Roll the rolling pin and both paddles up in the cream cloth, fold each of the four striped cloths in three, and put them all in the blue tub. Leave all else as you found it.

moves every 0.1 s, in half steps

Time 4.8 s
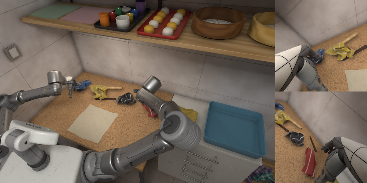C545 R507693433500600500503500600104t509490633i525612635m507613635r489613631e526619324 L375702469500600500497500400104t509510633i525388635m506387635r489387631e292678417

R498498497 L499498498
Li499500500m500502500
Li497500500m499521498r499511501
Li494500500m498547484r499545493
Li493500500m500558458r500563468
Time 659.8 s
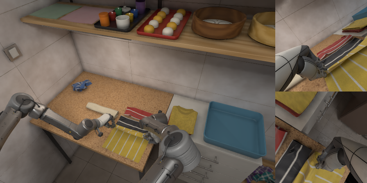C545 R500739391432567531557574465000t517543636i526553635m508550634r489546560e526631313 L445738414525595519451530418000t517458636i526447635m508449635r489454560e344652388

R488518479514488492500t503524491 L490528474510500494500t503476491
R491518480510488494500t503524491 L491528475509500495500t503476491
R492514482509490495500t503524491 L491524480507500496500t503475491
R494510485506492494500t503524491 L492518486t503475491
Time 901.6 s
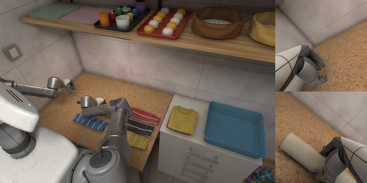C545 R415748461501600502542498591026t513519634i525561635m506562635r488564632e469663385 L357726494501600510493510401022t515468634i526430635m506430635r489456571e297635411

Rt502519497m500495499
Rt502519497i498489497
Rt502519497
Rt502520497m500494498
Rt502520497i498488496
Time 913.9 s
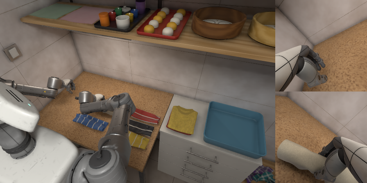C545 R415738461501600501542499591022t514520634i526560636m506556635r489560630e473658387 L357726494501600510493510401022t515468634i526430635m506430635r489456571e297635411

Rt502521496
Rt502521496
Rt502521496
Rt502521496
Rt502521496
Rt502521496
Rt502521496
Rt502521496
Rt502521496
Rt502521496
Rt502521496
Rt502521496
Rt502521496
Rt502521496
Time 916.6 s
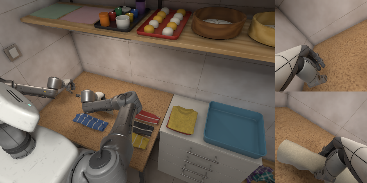C545 R415731461489599506542499591022t514520634i526560636m506556635r489560630e482655387 L357726494501600510493510401022t515468634i526430635m506430635r489456571e297635411

R505482497503500505500t502521496
R502488496503500505500t502521496
Rt502521496
R501496497t502521496
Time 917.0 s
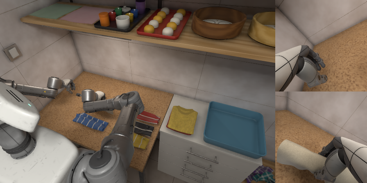C545 R415729461487599508542498591022t514520634i526560636m506556635r489560630e484655387 L357726494501600510493510401022t515468634i526430635m506430635r489456571e297635411

Rt502521496
Rt502521496
Rt502521496
Rt502521496
Rt502521496
Rt502521496
Rt502521496
Rt502521496
Rt502521496
Rt502521496
Rt502521496
Rt502521496
Rt502521496
Rt502521496
Rt502521496
Rt502521496
Rt502521496
Rt502521496
Rt502521496
Rt502521496
Rt502521496
Rt502521496
Rt502521496
Rt502521496
Rt502521496
Rt502521496
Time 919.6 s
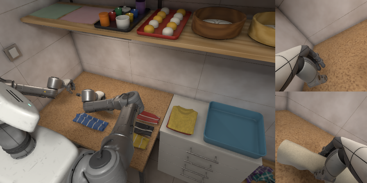C545 R415729461487599508542498591022t514520634i526560636m506556635r489560630e484655387 L357726494501600510493510401022t515468634i526430635m506430635r489456571e297635411

Rt502521496
Rt502521496
Rt502521496
Rt502521496
Rt502521496
Rt502521496
Rt502521496
Rt502521496
Rt502521496
Rt502521496
Rt502521496
Rt502521496
Rt502521496
Rt502521496
Rt502521496
Rt502521496
R502496496t502521496
R504488495t502521496
R507478496502500499500t502521496e505482504
R511466496t502521496
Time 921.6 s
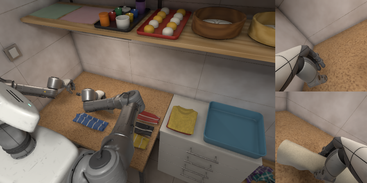C545 R416727461487599509542498591022t514520634i526560636m506556635r489560630e485653387 L357726494501600510493510401022t515468634i526430635m506430635r489456571e297635411

R515458494t502521496
R516454491t502521496
R517452493502498499500t502521496
R515452494t502521496
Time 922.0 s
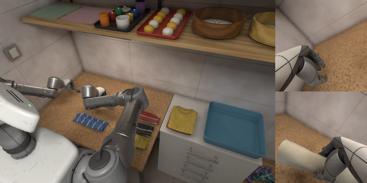C545 R419719460487599509542497591022t514520634i526560636m506556635r489560630e490648388 L357726494501600510493510401022t515468634i526430635m506430635r489456571e297635411

R515454494t502521496e517468502
R517454493t502521496
R517454493503500501500t502521496
R513462495t502521496
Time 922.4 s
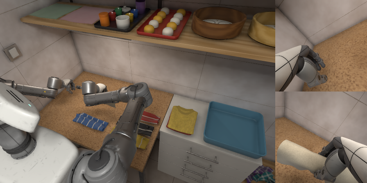C545 R422709459487599511541496591022t514520634i526560636m506556635r489560630e495642388 L357726494501600510493510401022t515468634i526430635m506430635r489456571e297635411

R509474495t502521496
R505484497t502521496
Rt502521496
Rt502521496
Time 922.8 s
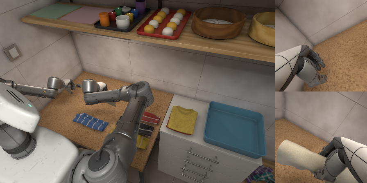C545 R423707459487599511541496591022t514520634i526560636m506556635r489560630e496640387 L357726494501600510493510401022t515468634i526430635m506430635r489456571e297635411

Rt502521496
Rt502521496
Rt502521496
Rt502521496
Rt502521496
Rt502521496 B500496501
Rt502521496 B499487503
Rt502521496 B499479504
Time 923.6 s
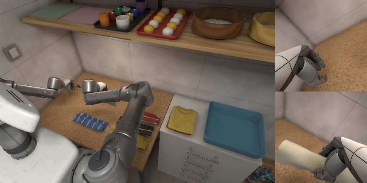C545 R423707459487599510541496591022t514520634i526560636m506556635r489560630e498640387 L357726494501600510493510401022t515468634i526430635m506430635r489456571e298635410

R508496493t502521496 B499482504
Rt502521496
Rt502521496 B500498500
Rt502521496
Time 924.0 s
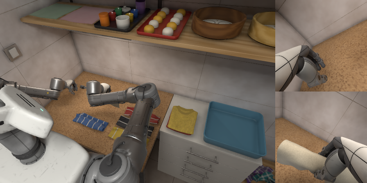C545 R429706456486598511541496591022t514520634i526560636m506556635r489560630e502640385 L363725490500599510494510401022t515468634i526430635m506430635r489456571e302635407

Rt502521496 B500499501
Rt502521496 B500498501
Rt502521496 B500497500
Rt502521496 B499496500
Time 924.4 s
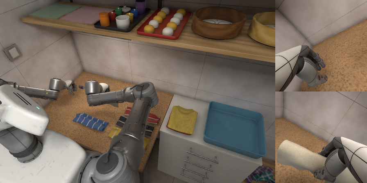C545 R428707457487599510540496591022t514520634i526560636m506556635r489560630e503640385 L361726491501600510494510401022t515468634i526430635m506430635r489456571e303635407

Rt502521496 B499495501
Rt502521496 B500494501
Rt502521496 B500494501
Rt502521496 B500494501
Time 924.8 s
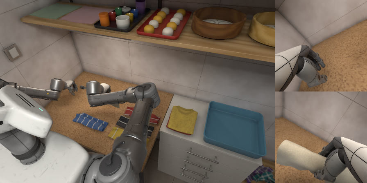C545 R430707455487599510540496591022t514520634i526560636m506556635r489560630e504640385 L363726490501600510494510401022t515468634i526430635m506430635r489456571e304635405

Rt502521496 B499494502
Rt502521496 B500493502
Rt502521496 B499492502
Rt502521496 B500491501
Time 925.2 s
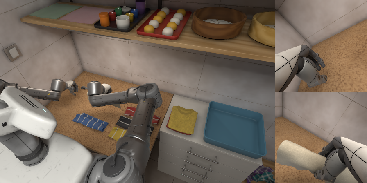C545 R431707454487599510540496592022t514520634i526560636m506556635r489560630e506640384 L365726488500600510495510401022t515468634i526430635m506430635r489456571e306635404

Rt502521496 B499491501
Rt502521496 B500491502
Rt502521496 B499491502
Rt502521496 B500490502
